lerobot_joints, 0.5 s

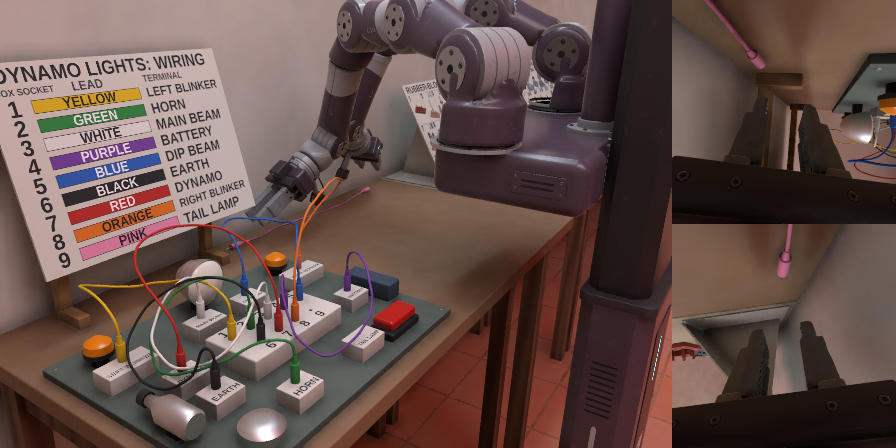R joints -11 65 14 78 101 -56 -25, 548 -279 84, 22 -78 -58, 97 25 3, 32. L joints -25 69 12 76 114 -63 -31, 515 176 73, 21 80 -57, -95 30 7, 32. Torso joints 806. Base. Camera -286 1004 468, 56 -76 -34, -81 -59 0
{"right_j1.pos": -11.0, "right_j2.pos": 65.0, "right_j3.pos": 14.1, "right_j4.pos": 77.9, "right_j5.pos": 101.5, "right_j6.pos": -55.7, "right_j7.pos": -25.4, "right_grip.pos": 34, "left_j1.pos": -25.1, "left_j2.pos": 69.1, "left_j3.pos": 11.8, "left_j4.pos": 75.9, "left_j5.pos": 114.0, "left_j6.pos": -62.5, "left_j7.pos": -30.5, "left_grip.pos": 34, "t1.pos": 805.5, "forward.pos": 0.0, "left.pos": 0.0, "turn_left.pos": 0.0}

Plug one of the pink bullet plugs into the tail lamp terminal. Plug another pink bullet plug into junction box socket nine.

{"right_j1.pos": -11.6, "right_j2.pos": 69.1, "right_j3.pos": 14.0, "right_j4.pos": 74.8, "right_j5.pos": 100.8, "right_j6.pos": -56.2, "right_j7.pos": -26.1, "right_grip.pos": 34, "left_j1.pos": -22.0, "left_j2.pos": 73.3, "left_j3.pos": 10.4, "left_j4.pos": 70.1, "left_j5.pos": 113.4, "left_j6.pos": -62.6, "left_j7.pos": -29.5, "left_grip.pos": 34, "t1.pos": 805.6, "forward.pos": 0.2, "left.pos": -0.2, "turn_left.pos": 0.0}
